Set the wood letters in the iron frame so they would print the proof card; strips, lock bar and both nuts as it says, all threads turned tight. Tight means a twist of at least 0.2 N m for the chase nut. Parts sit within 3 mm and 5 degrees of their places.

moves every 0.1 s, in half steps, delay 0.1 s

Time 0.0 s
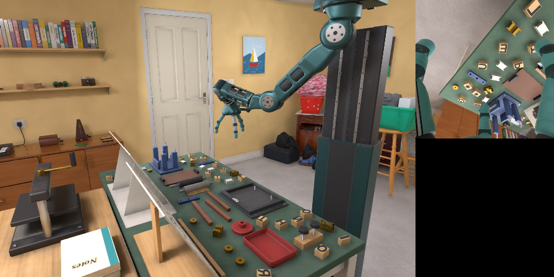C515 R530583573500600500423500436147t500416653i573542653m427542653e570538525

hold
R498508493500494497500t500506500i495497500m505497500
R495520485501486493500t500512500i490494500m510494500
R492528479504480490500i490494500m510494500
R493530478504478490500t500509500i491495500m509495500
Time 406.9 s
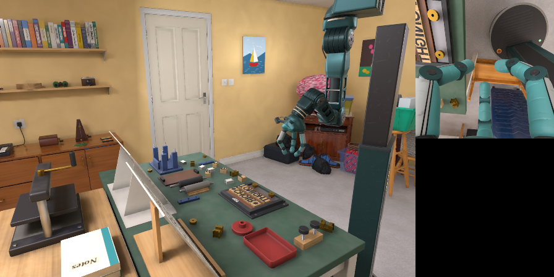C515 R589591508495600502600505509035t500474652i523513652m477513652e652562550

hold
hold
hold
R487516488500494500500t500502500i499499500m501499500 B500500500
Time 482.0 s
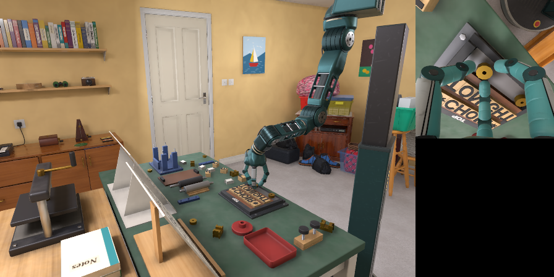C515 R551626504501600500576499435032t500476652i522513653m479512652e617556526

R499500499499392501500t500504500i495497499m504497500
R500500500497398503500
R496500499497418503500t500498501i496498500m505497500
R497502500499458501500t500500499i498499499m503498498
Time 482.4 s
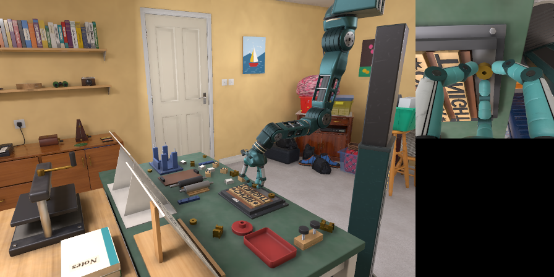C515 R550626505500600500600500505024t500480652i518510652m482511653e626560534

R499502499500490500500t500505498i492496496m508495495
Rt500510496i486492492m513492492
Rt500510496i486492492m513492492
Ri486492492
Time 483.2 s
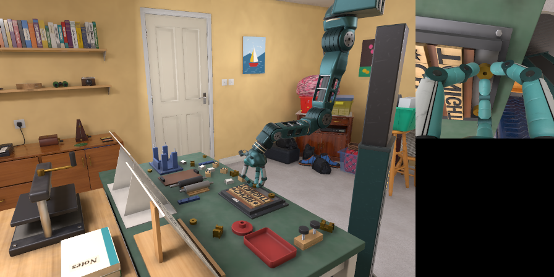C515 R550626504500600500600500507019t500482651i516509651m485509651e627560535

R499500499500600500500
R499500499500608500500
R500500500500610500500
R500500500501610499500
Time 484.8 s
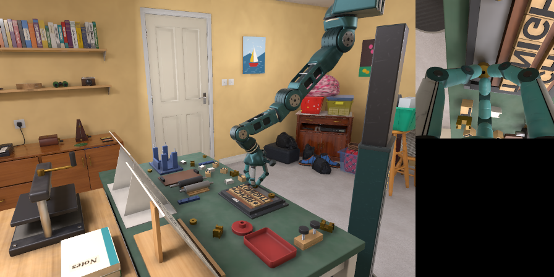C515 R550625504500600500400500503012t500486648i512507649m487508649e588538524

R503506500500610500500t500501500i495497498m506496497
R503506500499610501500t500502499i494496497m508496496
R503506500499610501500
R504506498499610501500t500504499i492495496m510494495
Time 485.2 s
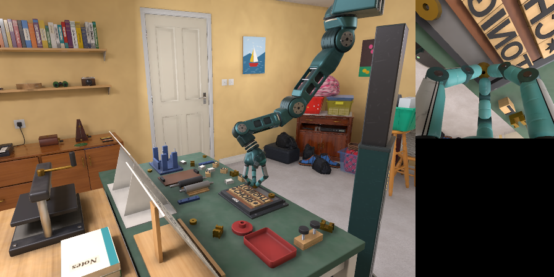C515 R550625505501600500425500567012t500486649i512507649m487508649e595546530

R503506497499610501500
R503506497500612503500
R503508497500612503500i492495495
R503508497500610503500
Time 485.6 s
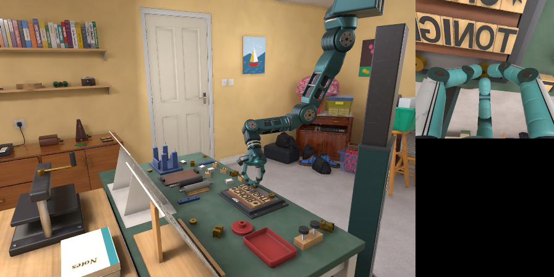C515 R550625505501600500497500600011t500486649i512507649m487508650e610555536

R501508496501610501500
R501508496501604501500t500503498
R500506494500568503500t500500499i496497498m506497497
R500506494500528503500t500494502i503502501m498501500
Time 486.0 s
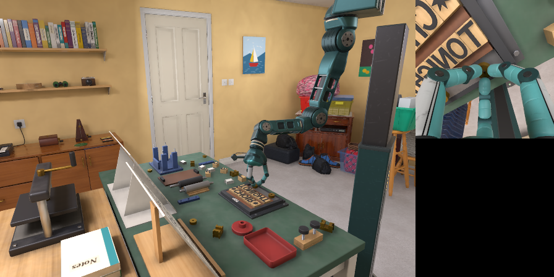C515 R550625505501600500568500573012t500486648i512507649m487508650e624560537

R498506496t500490504i508505503m493504503
R497506497500498503500t500489504i509505503m491505503
Ri509505504m491505504
Ri507504503m496502501
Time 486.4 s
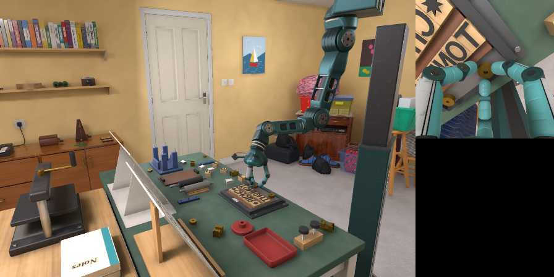C515 R550626504500600499569500572029t500477652i521512652m480512652e625560537

R500500503501498501500i502501501
Ri499500500
R499500501t500498501i498499499
R497500500501492501500t500498501
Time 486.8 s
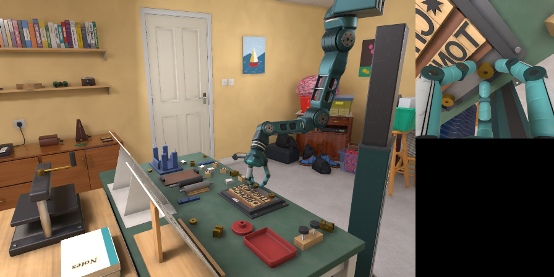C515 R551626504500600499569500572033t500476652i522513653m478512653e625560537

R497502500501458501500
R499502501500418500500t500498501
R500502500501396499500
R500502500501390499500t500498501
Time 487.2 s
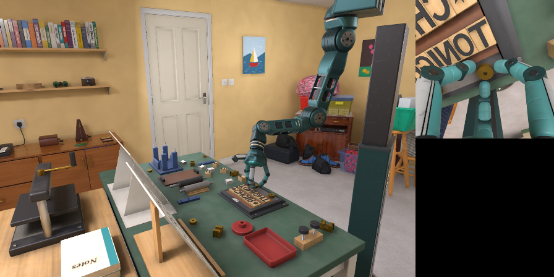C515 R550626504499600500527500596032t500476652i521512652m478512653e619558537

R500502500500388497500m501500500
R500502500500388497500
R499500499499388499500t500500501
R499500499499390499500t500501500
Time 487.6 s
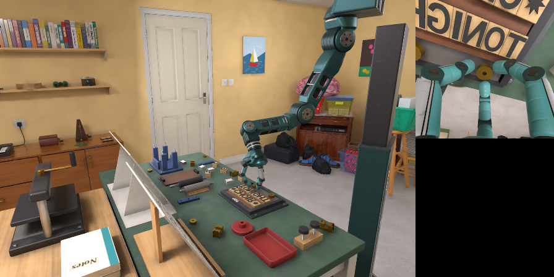C515 R550626505499600500458500591031t500474653i519511651m479512653e607554535

R499500499501388499500
R501500499501388499500t500501499i503502502
R501500499501390499500
R501500499503390500500i503502502
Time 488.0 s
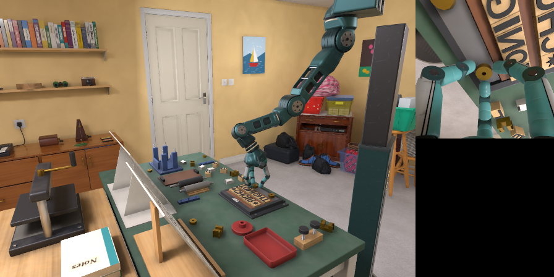C515 R550626504500600499403500522031t500475653i520511652m479512653e591541527

R501500499503388500500
R503500500503388500500i503502502
R501502501503388500500
R501502501503390500500i503502501
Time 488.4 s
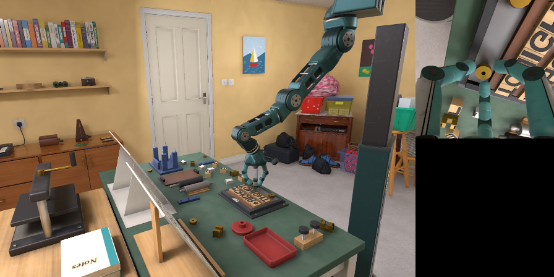C515 R550626504500600499411500454032t500475652i521512653m479512653e587537520

R500500500501388501500i500500499
R499500499500388503500i499499499
R499500499500388503500m498501501
R499500499501388501500m497502501
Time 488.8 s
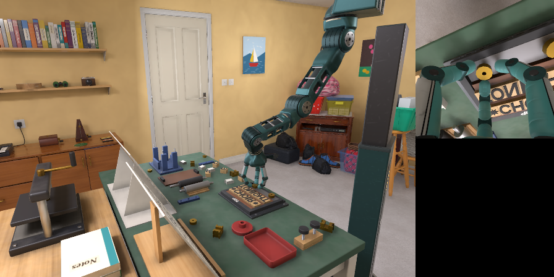C515 R550626504501600499472499404031t500475652i522513653m481511652e597544518

R499502499501388501500
R500502500500388503500m497502501
R500502500500390503500
R500502500500388503500
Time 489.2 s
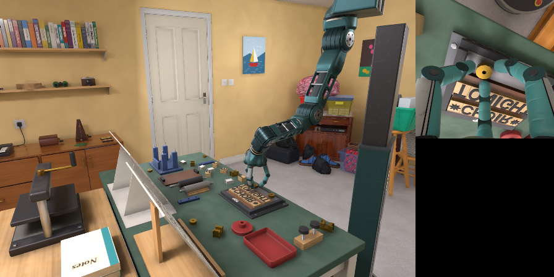C515 R550626504501600500550500413032t500475652i522513653m480512652e611553522

R500502500499388501500
R500500500497390503500t500502500i498499500m500500501
R497498500497394503500t500505500i495497500m505497500
R497498500497400503500
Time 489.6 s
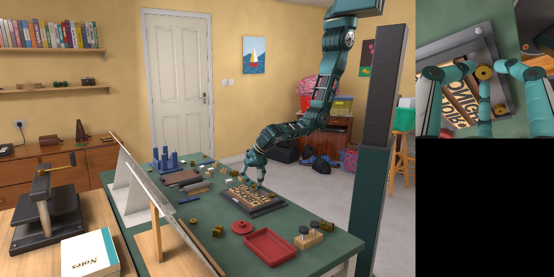C515 R551626505501600501599499484029t500478652i520512653m479512653e625559532

R496500499497428503500t500499500i498499499m503498499
Rt500501499i496498498m504498498
R499502499500496500500t500508497i489493495m511493495
Rt500514495i483490491m517490491
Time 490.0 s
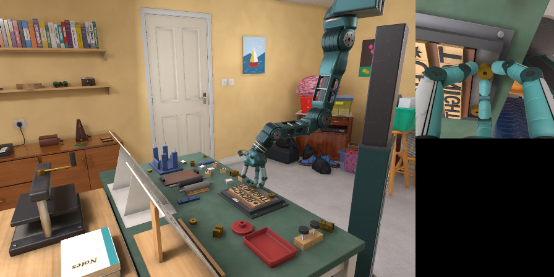C515 R550626505500600500599500516021t500481651i517510652m483510652e627560535

hold
hold
R500502500500506500500t500510496m513492493
R500504500500538500500t500505498i491495496m507496497
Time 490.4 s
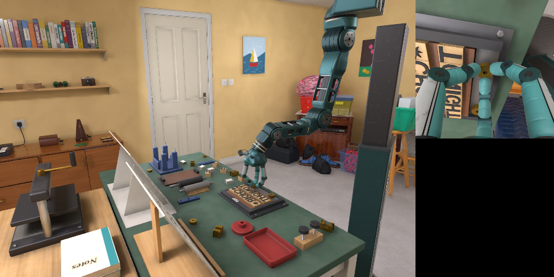C515 R550625504500600500599500514011t500488649i514508650m487507650e627560535

R500508500501574499500
R500508500501598499500
R500508500500606500500t500499500i494496498m505497498
R500508500500608500500i495497498m504498498
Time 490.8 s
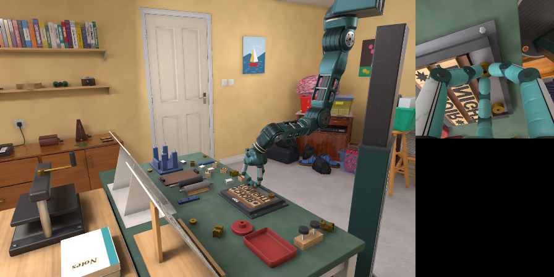C515 R550625504500600500589500453011t500488649i514508650m488507650e622558530

R500508500501606499500t500499501m503498499
R500508500501608499500t500499501
R500508500501608499500m504498498
R500508500501608499500m503498498
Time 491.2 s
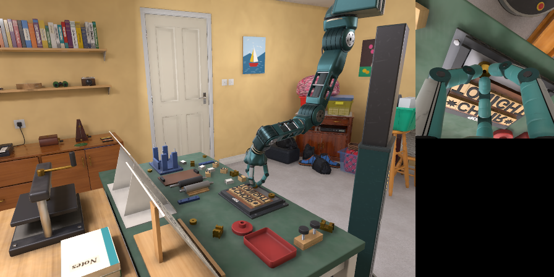C515 R550625504499600499540500408011t500487649i513508650m488507650e614554524

R500508500501608499500
R500508500501608499500m502499499
R500508500500606497500
R501508501500606497500t500501500m503498498
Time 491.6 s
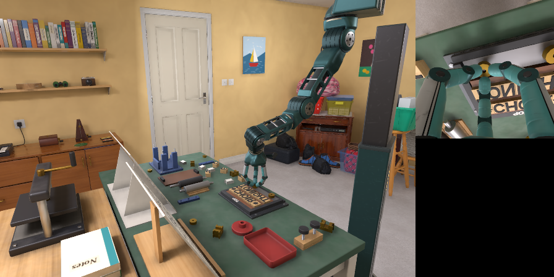C515 R550625504499600500465500406011t500487650i513508650m488507650e600545518

R501508501500608497500i495497498
R503508500500608500500m504498498
R503508500500606500500t500502500i494497497m505497498
R503508500499608499500
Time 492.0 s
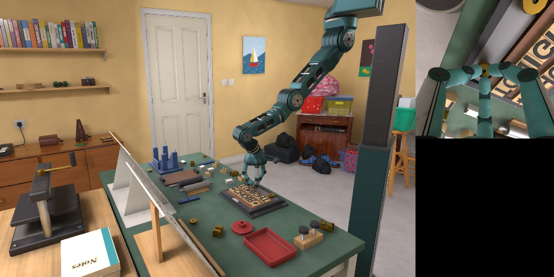C515 R550625505499600500406500465011t500486649i513507650m488507650e587536520

R503508500499608499500
R503508497499606499500m504498498
R503508497499606499500t500501500i496497498
R503508497500606500500t500500501i497498498m503498498
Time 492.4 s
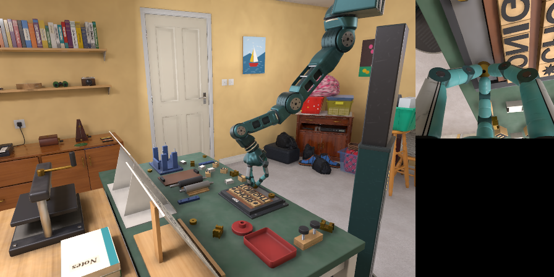C515 R550625505500600500409500540011t500487650i512507650m487507650e592543528

R501508499499606501500i498499499m502499499
R503508497499608501500t500499500
R501510499499606501500t500499500
R501508499499574499500t500497501i501501501m501500500
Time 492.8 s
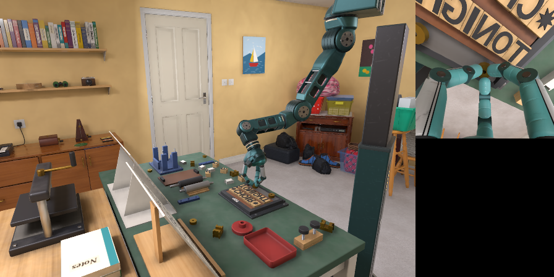C515 R550625505500600500453500588011t500487650i512507650m486508650e602551533

R503508497499534499500t500493502i505503501m497502501
R503508497t500490503i508505502m493504502
R504508498500500500500i509505502m493504502
R503506500t500495501m492505503
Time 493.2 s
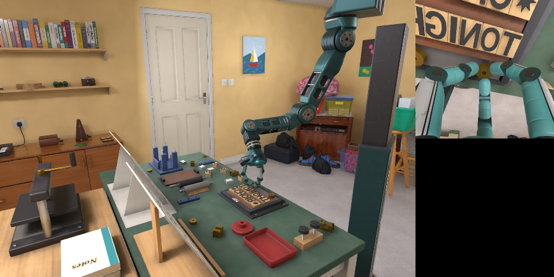C515 R550626504500600500475500597026t500478652i518511652m482510651e609554535

hold
Rm499501501
Ri502501501
Rt500501500i500500501m502499500
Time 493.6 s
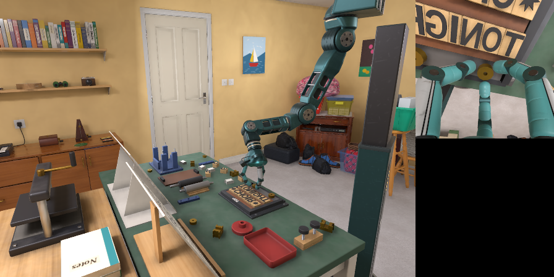C515 R550626504500600500475500597032t500476652i521512652m478513653e609554535

R500504500t500503499i497498499m505497498
R500508500t500502500i500500501m503499499
R500508500t500505500i497498501m505497500
Ri498499501
Rt500504500i502501501m504498500
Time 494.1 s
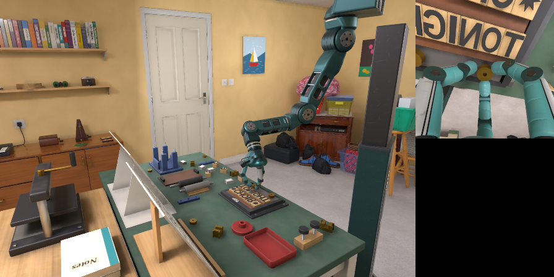C515 R550627505500600500475500597023t500480652i517510652m482510653e609554535

Rm500500499
Rt500510495i488493494m514492492
Rt500521488i474485483m528484481
Rt500531479i463478469m539478467
Rt500529481i465480471m537479469
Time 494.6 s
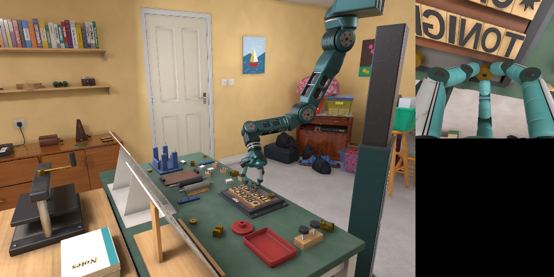C515 R550627505500600500475500597019t500483651i515509651m484509652e609554535

Rt500523487i471484480m531482478
Rt500524485i470483477m534481474
Rt500527483i466481473m537479470
Rt500529482i465480471m538478468
hold
R503500500500512500500
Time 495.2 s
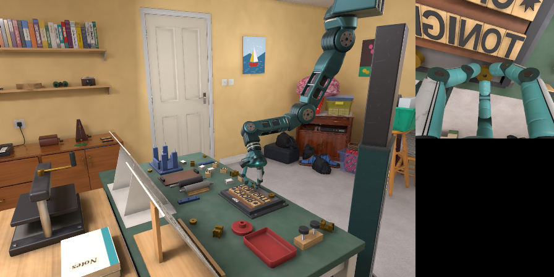C515 R550627504500600500475500597017t500484651i514508650m484509652e608554535

R503500500500526500500
R503500500500534500500
R503500500500534500500
R503500500500534500500
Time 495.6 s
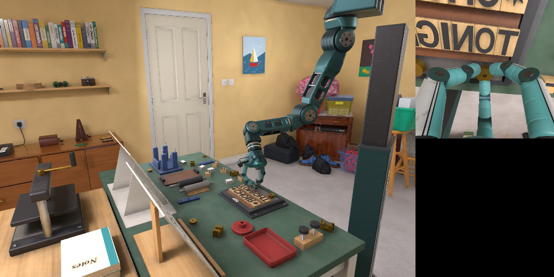C515 R550627504500600500492500600017t500484651i514508650m484509651e611555536

R503500500499536501500
R503500500499538501500
R503500500500536500500
R501500499500524500500
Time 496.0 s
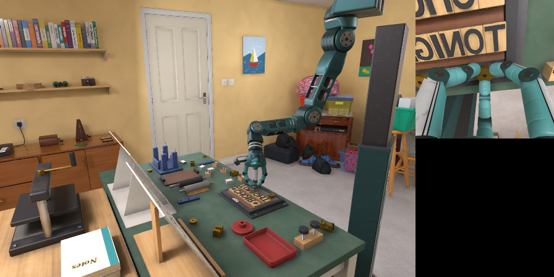C515 R550627505500600500517500598017t500483651i514508650m484509651e616557537

hold
Rt500530480i465481471m536480469
R498500496500502500500
hold
Rt500527484i469483477m532482476
Rt500512494i486492492m515492492
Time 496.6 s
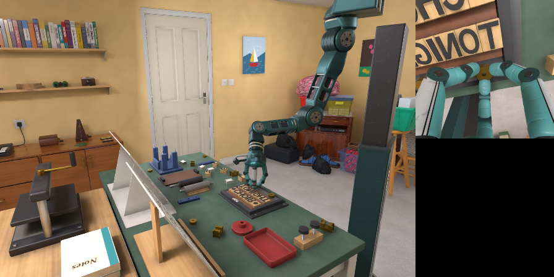C515 R550627505500600500524500597018t500482652i515508651m485509651e618558537

Rt500499500i500500501m500500501
Rt500499500i501500500m499500500
Rt500499500i501501500m499501500
Rt500498500i501501499m499501499
Rt500495500i503501499m497502499
